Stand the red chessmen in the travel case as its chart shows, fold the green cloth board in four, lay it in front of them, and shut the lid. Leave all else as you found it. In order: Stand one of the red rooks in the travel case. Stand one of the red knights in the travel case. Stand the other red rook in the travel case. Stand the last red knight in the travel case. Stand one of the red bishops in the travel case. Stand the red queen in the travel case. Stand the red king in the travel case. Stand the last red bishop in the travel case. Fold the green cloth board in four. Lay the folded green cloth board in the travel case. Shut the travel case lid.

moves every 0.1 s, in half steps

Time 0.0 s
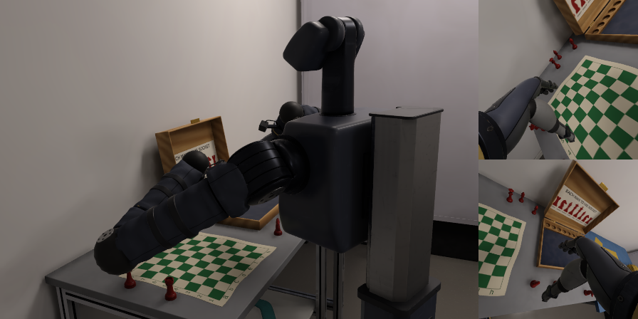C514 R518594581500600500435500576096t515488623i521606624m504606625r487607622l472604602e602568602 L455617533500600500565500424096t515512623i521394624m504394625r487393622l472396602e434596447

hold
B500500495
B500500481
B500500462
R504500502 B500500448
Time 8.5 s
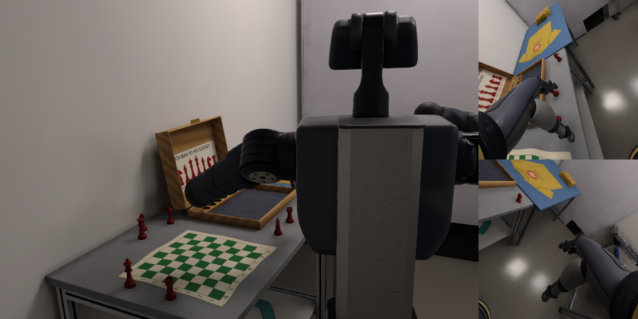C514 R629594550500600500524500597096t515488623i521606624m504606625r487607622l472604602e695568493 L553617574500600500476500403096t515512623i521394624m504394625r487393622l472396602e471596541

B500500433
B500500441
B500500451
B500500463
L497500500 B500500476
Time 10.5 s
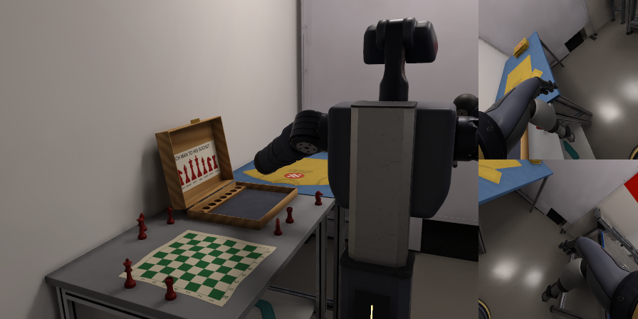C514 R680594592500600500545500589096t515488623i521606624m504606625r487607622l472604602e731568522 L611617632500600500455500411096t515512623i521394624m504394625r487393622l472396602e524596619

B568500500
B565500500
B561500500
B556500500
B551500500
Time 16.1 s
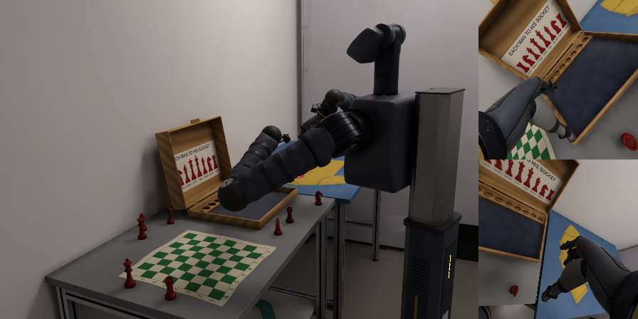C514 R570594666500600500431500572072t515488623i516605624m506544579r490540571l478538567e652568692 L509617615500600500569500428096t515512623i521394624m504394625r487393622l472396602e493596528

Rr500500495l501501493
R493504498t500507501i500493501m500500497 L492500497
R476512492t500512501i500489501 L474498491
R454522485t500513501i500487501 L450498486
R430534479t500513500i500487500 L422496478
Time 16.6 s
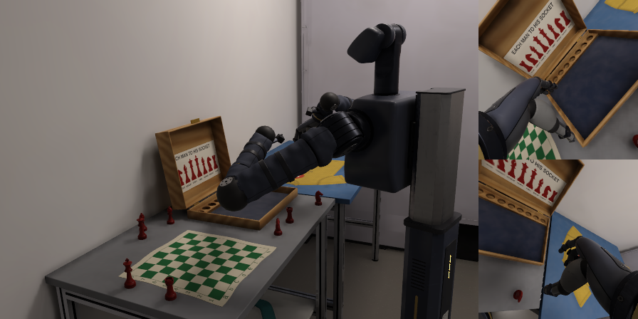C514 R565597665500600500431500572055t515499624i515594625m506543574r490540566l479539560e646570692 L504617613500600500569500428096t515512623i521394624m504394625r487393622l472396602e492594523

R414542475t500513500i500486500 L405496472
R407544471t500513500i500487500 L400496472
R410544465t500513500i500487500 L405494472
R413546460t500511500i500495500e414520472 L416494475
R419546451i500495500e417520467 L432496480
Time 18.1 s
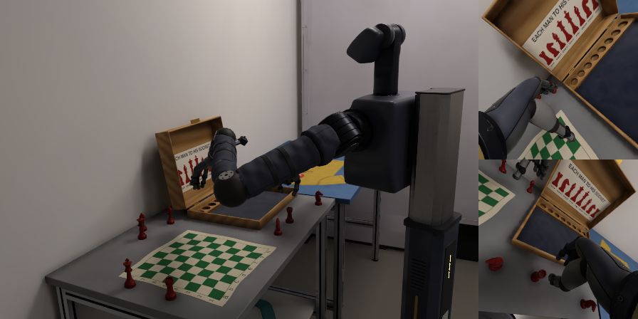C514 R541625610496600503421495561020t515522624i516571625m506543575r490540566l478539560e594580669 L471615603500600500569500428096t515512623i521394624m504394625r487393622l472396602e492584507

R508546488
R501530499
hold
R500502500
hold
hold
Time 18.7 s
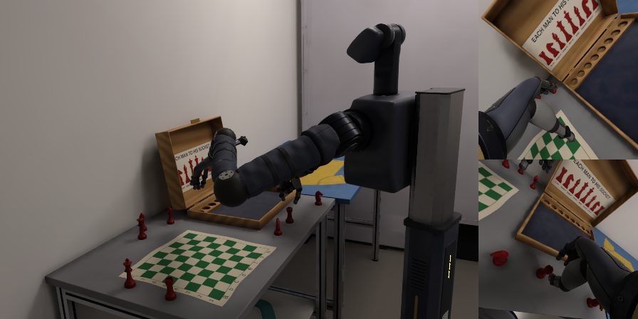C514 R541631609496600503421495561020t515522624i516571625m506543575r490540566l478539559e594584667 L471615603500600500569500428096t515512623i521394624m504394625r487393622l472396602e492584506

R501510501
R500522503
R499532501
R500536500t500503500i499498500
R501530499i499497500
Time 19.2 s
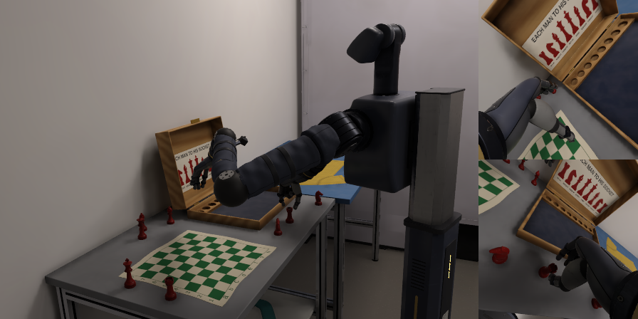C514 R541637610496600503421495561020t515523624i515571625m506543575r490540566l478539559e595587667 L471615603500600500569500428096t515512623i521394624m504394625r487393622l472396602e492584506

R500520500
R500510500t500503500i500497500m500500499r500500499
R500504500t500501500i500499500m500501500e499494501
Rt500504499i501495499m500500499
Rt500501500i500498500m500500501
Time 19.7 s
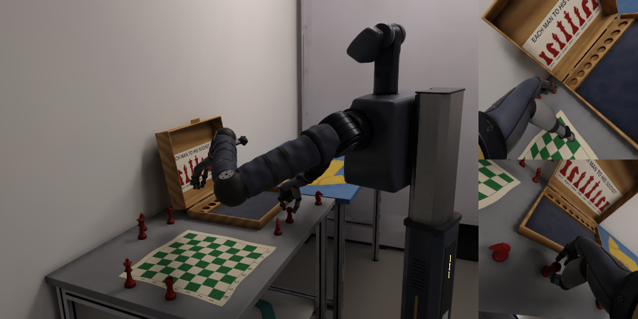C514 R541640610496600503421495561014t515527624i515568625m506543574r490540566l478539559e596588667 L471615603500600500569500428096t515512623i521394624m504394625r487393622l472396602e492584506

Rt500503501i500497501
hold
Rt500503500i500496500
Rt499505500i500494500
Rt500504499i500496499
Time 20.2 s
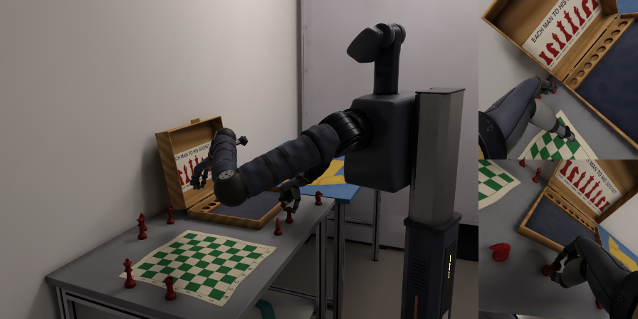C514 R541640610496600503421495561010t515529625i515564626m506543575r490540566l478539559e596588667 L471615603500600500569500428096t515512623i521394624m504394625r487393622l472396602e492584506

Rt501510497i502489497m500500498r500500499l501500499
Rt502517494i503483494m500500497r500500497l501500497
Rt502519493i503481493m500500497
Rt502519494m500500497r500500497l501500497
Rm500500497r500500497l501501498
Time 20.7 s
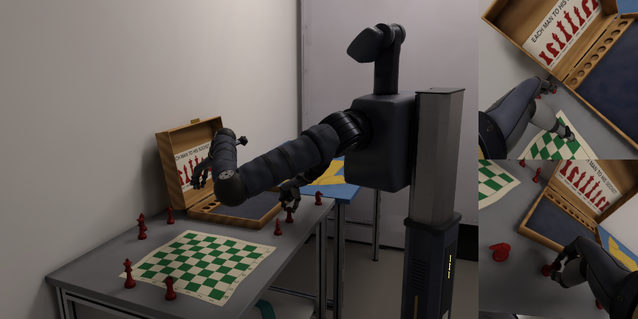C514 R541640610496600503421495561008t515531624i515563625m506543571r490540563l479539556e596588667 L471615603500600500569500428096t515512623i521394624m504394625r487393622l472396602e492584506

Rm500500497l501501498
Rm500500497r500500497l500500498
R500496500
R500480500m500500497r500501497l500500498
R501460501
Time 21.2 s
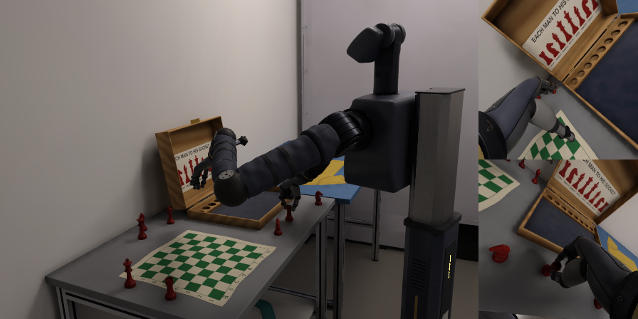C514 R541637610496600503421495561008t515531624i515563625m506544566r490540558l479540553e595587667 L471615603500600500569500428096t515512623i521394624m504394625r487393622l472396602e492584506

R498436507m500500497l500501498
R495424521
R483444553500498497500m500501498r500501499l500501499e521456535
R472474583e543462548
R469492597e554472548
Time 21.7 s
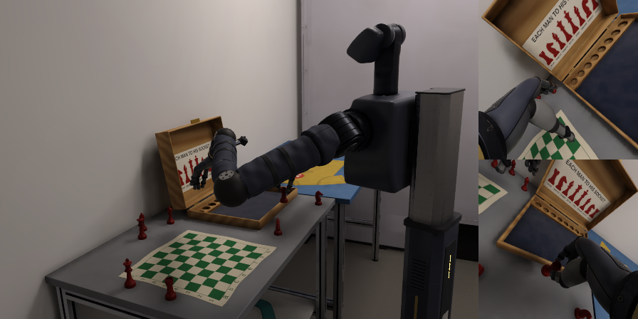C514 R536624623497600503421496561008t515531624i515563625m506545563r490541557l478541551e599578674 L471615603500600500569500428096t515512623i521394624m504394625r487393622l472396602e492584506

R469500600m500501499r499501499l500501500e556482541
R467502599500498500500e553486536
R467502599e547488528
R467502599500498500500e540486524 L500500500
R467502599e533484519
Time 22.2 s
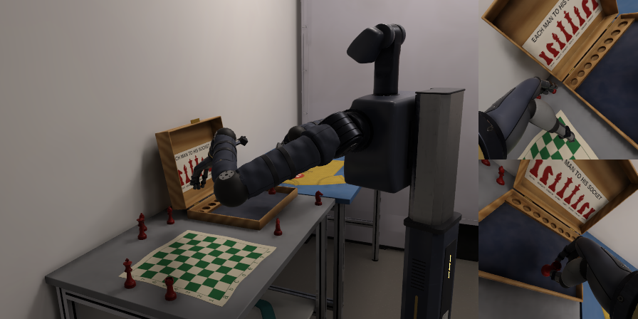C514 R528625648498600503420497559009t515531624i515563625m506545563r490542556l478542551e612573683 L471615603500600500569500428096t515512623i521394624m504394625r487393622l472396602e492584507

R469502600
R469502600500500500500
R469502597499498499500
R467502599
R466504597e497492500
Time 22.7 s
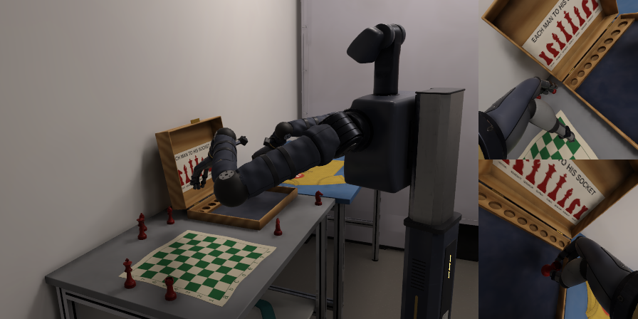C514 R518625678499600502419498558009t515531624i515563625m506545563r490542556l478542551e617572685 L471615603500600500569500428096t515512623i521394624m504394625r487393622l472396602e492584507

R462504596e485492495
R452504591500498500500e467496487
R443506583e449504476
R431506567e430502463
R426512552
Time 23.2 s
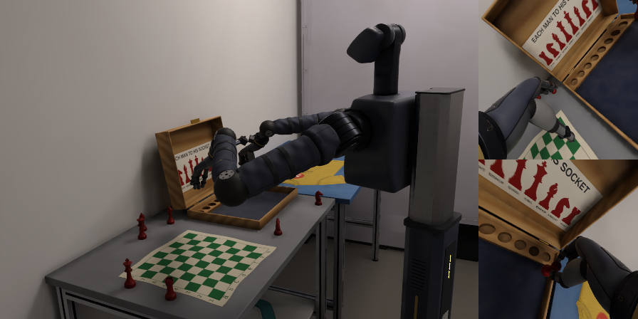C514 R505627698500600501418499558009t515531624i515563625m506545563r490542556l478542551e605571680 L471615604500600500569500428096t515512623i521394624m504394625r487393622l472396602e492584507

R433518539
R449526524
R471528510
R490526501
R499516499
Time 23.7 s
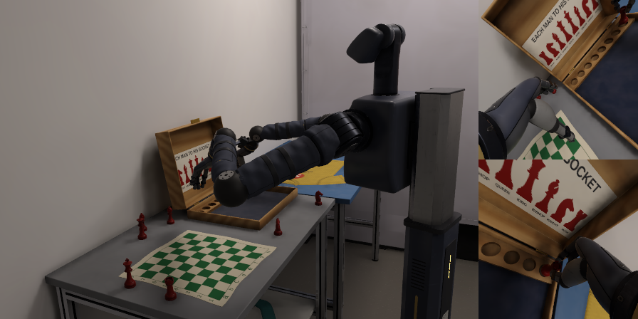C514 R493633705499600501418499558009t515531624i515563625m506545563r490542556l478542551e590574668 L471615603500600500569500428096t515512623i521394624m504394625r487393622l472396602e492585507

hold
hold
R499500499
hold
hold
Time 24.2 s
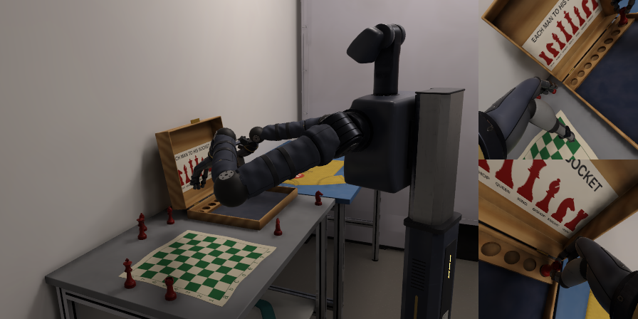C514 R493634705499600502418498558009t515531624i515563625m506545563r490542556l478542551e590574667 L471615603500600500569500428096t515512623i521394624m504394625r487393622l472396602e492585507

R500504500
R499508501
R497512500
R499514499
hold
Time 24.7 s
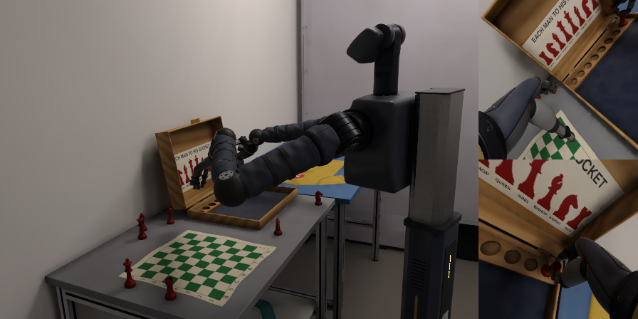C514 R493637705499600502418498558009t515531624i515563625m506545563r490542556l478542551e589576666 L471615603500600500569500428096t515512623i521394624m504394625r487393622l472396602e492585507

R500502500
R500500500
hold
hold
R500506500
R500510500t501514496i502486496r500501500
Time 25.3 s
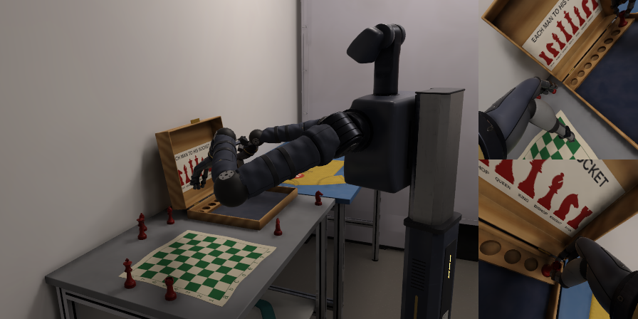C514 R493637705499600502418498558009t515531624i515563625m506545563r490542556l478542551e589576665 L471615603500600500569500428096t515512623i521394624m504394625r487393622l472396602e492585507

R500508500t500505499i501495499r500501500
Rt500499500i500501500r500499500
Rt500498500i500502500r500499500
Rt500497500i500503500
Rt500496500i500504500
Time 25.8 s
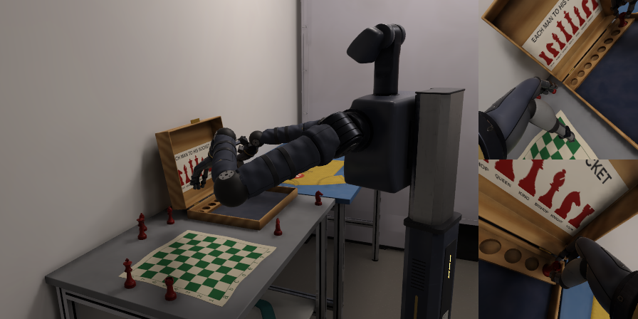C514 R493638705499600502418498558013t515528624i515566626m506545563r490542556l478542551e588577665 L471615603500600500569500428096t515512623i521394624m504394625r487393622l472396602e492585507

Rt500493500i500507500m500498504r500500503l501498502
Rm500499506r500499504l500499503
Rm500500506r500499507l501498505
Rm500500506l500499503
R500496500t500501500i500499500m500500505r500500504
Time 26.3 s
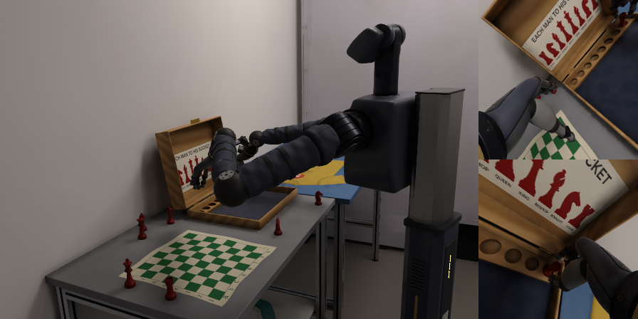C514 R493638705499600502418498558022t515521624i515573626m507544570r490541563l478540556e588577665 L471615603500600500569500428096t515512623i521394624m504394625r487393622l472396602e492585507

R501480499t500501500m500499504r500500502l500500502
R503458500m500500502r500500502
R509430498
R519416488500498500500m500500501l501500502e538456546
R541436477500494500500
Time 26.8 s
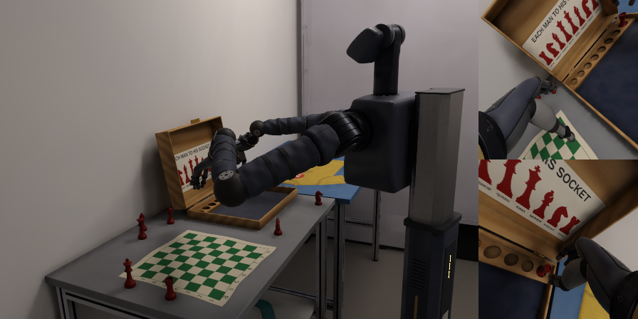C514 R495625704499600502418498557021t515522624i515572626m507544574r490541566l478539558e594570672 L471615603500600500569500428096t515512623i521394624m504394625r487393622l472396602e492585507

R564466464499492499500
R570484446497490500500
R561490424499488501500
R547498405499488499500e547498523
R532504394499488499500e523496511
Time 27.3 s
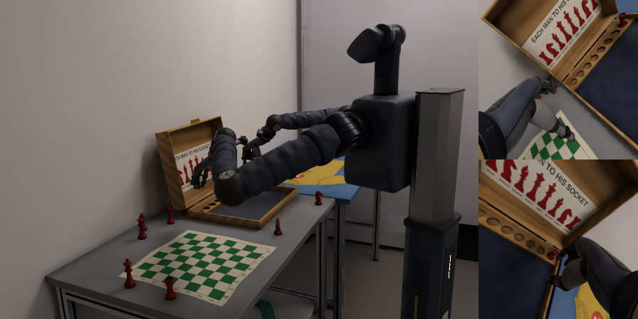C514 R511619687498600502413497549020t515522624i515572626m507543574r490541566l479539559e613568684 L471615604500600500569500428096t515512623i521394624m504394625r487393622l472396602e492584507

R521506391499488499500
R518508391499488499500
R516506392499486501500
R516506392499486501500
R518506391500488500500e477502489
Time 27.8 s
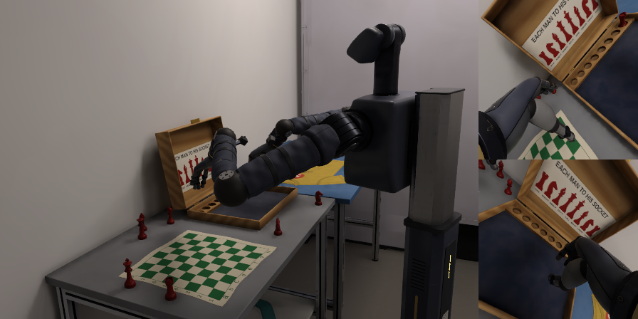C514 R515620660497600502408496540020t515522624i515572626m507543574r490541566l479539559e613570684 L471615603500600500569500428096t515512623i521394624m504394625r487393622l472396602e492584507

R518506391500488500500
R516504392500488500500
R518506393499488499500
R518504393499488501500
R516504392499488501500e455506470
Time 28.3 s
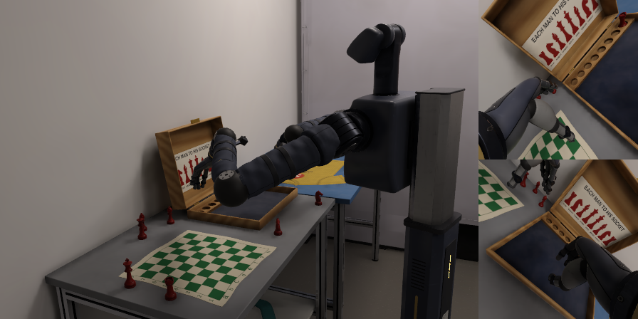C514 R521622628496600501404496528020t515522624i515572626m507543574r490541566l479539559e604573678 L471615603500600500569500428096t515512623i521394624m504394625r487393622l472396602e492584507

R516506392500488500500
R516506395500488500500
R518506393500488500500
R518506393500488500500
R516508400500488500500
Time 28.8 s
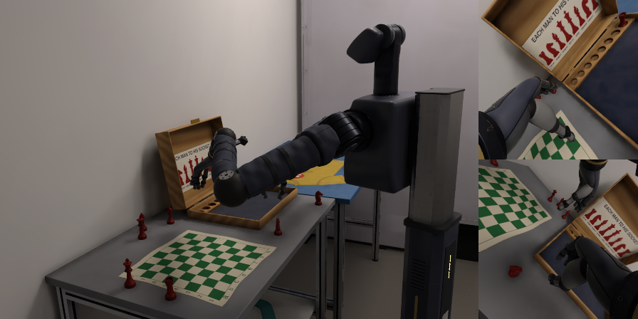C514 R525623601495600501402495519020t515522624i515572626m507543574r490541566l479539559e590576666 L471615603500600500569500428096t515512623i521394624m504394625r487393622l472396602e492585507

R515514414500492500500e468550443
R509520438500496500500e486568451
R505526466e503564468
R503522489e509544484
Re507522496
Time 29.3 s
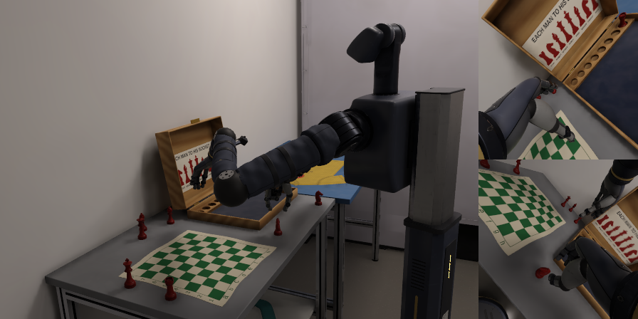C514 R528628584496600501401496514020t515522624i515572626m507543574r490541566l479539559e586590655 L471615603500600500569500428096t515512623i521394624m504394625r487393622l472396602e492584507

R500502500
hold
hold
R499514501500494500500e511520501
R499528501500490500500e524540500
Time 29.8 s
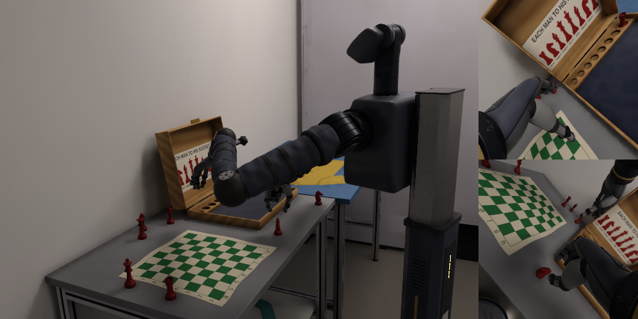C514 R528630584495600501401495512020t515522624i515572626m507543574r490541566l479539559e587593655 L471615603500600500569500428096t515512623i521394624m504394625r487393622l472396602e492585507

R500540503499490501500e530550495
R501544501500492503500t500504500i500496500e532550493
R501540499t500504499i500494499e526542490
R500528500t500502500i500497500e518530490
R500514500t500504499i500495499e509516495
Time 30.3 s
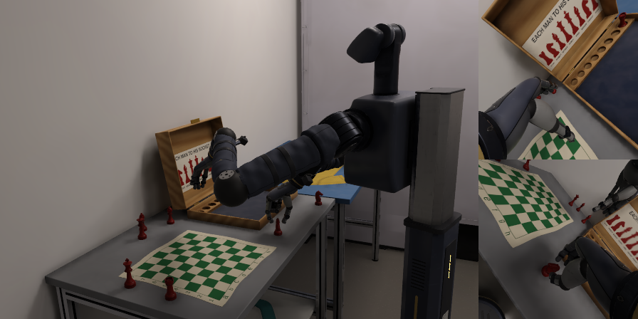C514 R528640584494600500400494506015t515526624i515567625m507543574r490541566l479539559e594604653 L471615603500600500569500428096t515512623i521394624m504394625r487393622l472396602e492584507

Rt500509498i501490497m500500497r500500497l500500498e503506497
Rt500500501i500501500m499500500r500499500l500499500
Rt500500501i500500501r500500501
Rt500500501i500501501m500500502
Rt500504500i500497500l500500501
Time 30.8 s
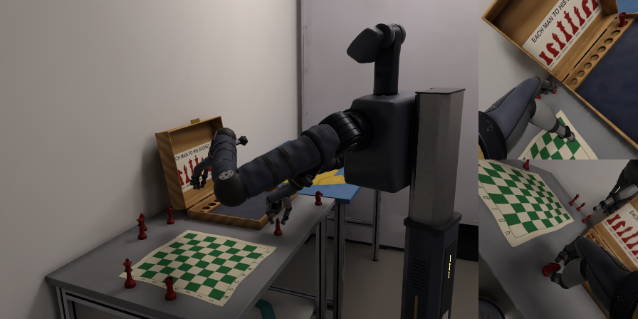C514 R528641584494600500400494506010t515529624i516564625m506543574r490540566l479539559e595605653 L471615603500600500569500428096t515512623i521394624m504394625r487393622l472396602e492584507

Rt500505500i500496500
Rt500504500
Rt500504500i500496500
Rt500504500i500496500
Rt500502500i500497500
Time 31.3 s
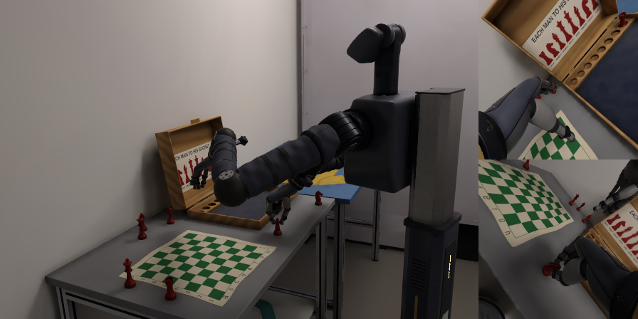C514 R528641584494600500400494506003t515534624i516560625m506543574r490540566l478539560e595605653 L471615603500600500569500428096t515512623i521394624m504394625r487393622l472396602e492584507

Rt500506498i501494498m500500499r500500499l501501499
Rt501513495i502488495m500500497r500500497l501500497
Rt502518493i503483493l501500497
Rm500500497r500500497l501500497
Rm500500497r500500497l501500497
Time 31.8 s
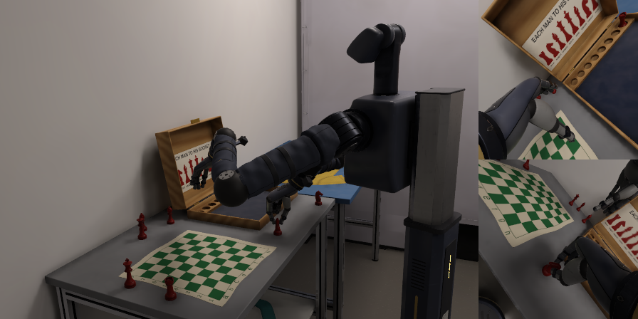C514 R528641584494600500400494506000t515536624i516558625m506544571r490540563l479539557e595605653 L471615603500600500569500428096t515512623i521394624m504394625r487393622l472396602e492584507

Rm500500497
Rm500500497r500500497l500500498
R501496501
R500480500i503483493m500500497r500501497l500501498
R499460501
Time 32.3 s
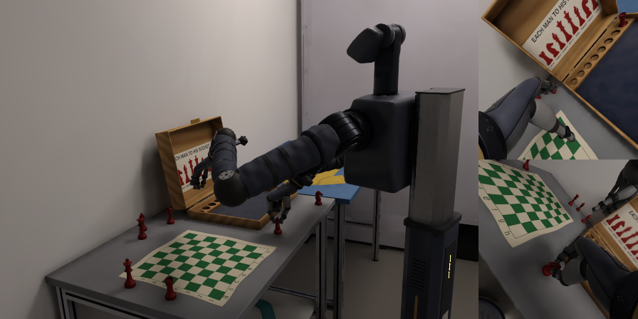C514 R528639584494600500400494506000t515536624i516558625m507544567r490540559l479539553e594604653 L471615603500600500569500428096t515512623i521394624m504394625r487393622l472396602e492584507

R498436507500502500500m500500497r500501498l500501498
R496422522499506499500e478450520
R490442555499510499500m500501497r500501498l500501499e490438543
R484474587500512500500e519458555
R481492602500514500500e538482552
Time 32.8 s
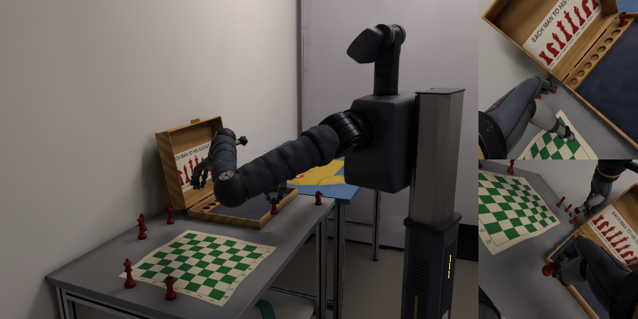C514 R525625595495600500401495513000t515536624i516558625m507545563r490542556l478541551e593594661 L471615603500600500569500428096t515512623i521394624m504394625r487393622l472396602e492585507

R480498604499514499500r499501499l500501500e543490545
R481502602499514499500e543490542
R481504602500514500500e542490538
R478504602500514500500e538494531
R480502604500516500500e536502522
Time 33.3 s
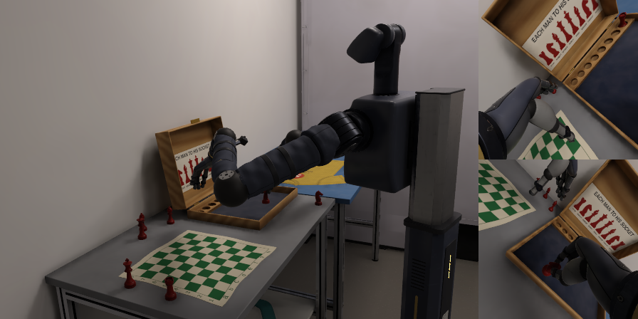C514 R519625624495600500404496526000t515536624i516558625m507545563r490543556l478542551e604591672 L471615603500600500569500428096t515512623i521394624m504394625r487393622l472396602e492584507

R481502602499516501500
R481504602499514501500
R480502604500514500500
R480502604500514500500
R480502601500514500500
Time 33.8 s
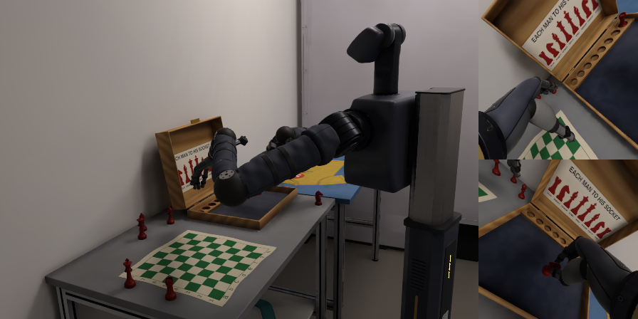C514 R514626652496600499408496539000t515536624i516558625m507545563r490543556l478542551e611590677 L471615603500600500569500428096t515512623i521394624m504394625r487393622l472396602e492584507

R480502601500514500500e508484512
R477502601500514500500e500482508
R473502602500514500500e491484502
R463504597500514500500e475486493
R452506588501514501500e458484483
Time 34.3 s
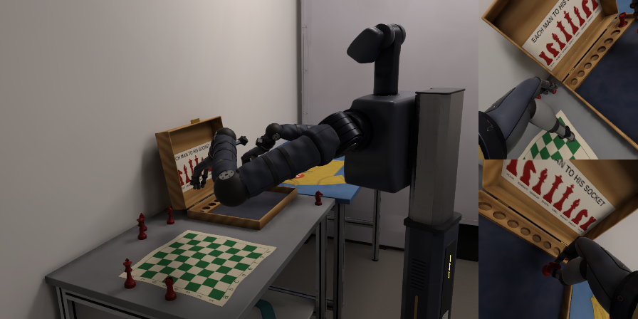C514 R507627677496600499413497550000t515536624i516558625m507545563r490543556l478542551e609585678 L471615603500600500569500428096t515512623i521394624m504394625r487393622l472396602e492585507

R438508571501514501500e438474472
R426510555500510503500e422470457
R433516539501506501500
R450524525
R471528512
